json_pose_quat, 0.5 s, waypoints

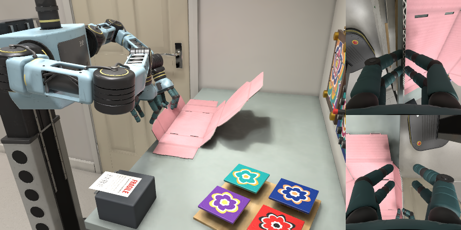R 326 36 113, -2 8 -100, -98 17 3, 34, tips 19 -25 131, 19 25 131, -19 25 131, -19 -26 131. L 384 289 49, 37 -29 -88, 89 -17 43, 0, tips 19 8 129, 19 -5 129, -19 -5 129, -19 8 129. Base. Camera 550 -852 517, -13 91 -40, 99 12 -5
{"right": {"position": [0.326, 0.036, 0.113], "rotation": [0.019, -0.642, 0.766, 0.038], "gripper": 0.034, "thumb": [0.019, -0.025, 0.131], "index": [0.019, 0.025, 0.131], "middle": [-0.019, 0.025, 0.131], "ring": [-0.019, -0.026, 0.131]}, "left": {"position": [0.384, 0.289, 0.049], "rotation": [0.235, 0.764, 0.598, 0.059], "gripper": 0.000, "thumb": [0.019, 0.008, 0.129], "index": [0.019, -0.005, 0.129], "middle": [-0.019, -0.005, 0.129], "ring": [-0.019, 0.008, 0.129]}, "base": [0.000, 0.000, 0.000]}

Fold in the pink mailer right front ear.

{"right": {"position": [0.328, 0.035, 0.114]}, "left": {"position": [0.370, 0.252, 0.052], "rotation": [0.187, 0.774, 0.605, 0.020], "thumb": [0.019, -0.002, 0.124], "index": [0.019, 0.012, 0.119], "middle": [-0.019, 0.013, 0.119], "ring": [-0.019, -0.012, 0.119]}}
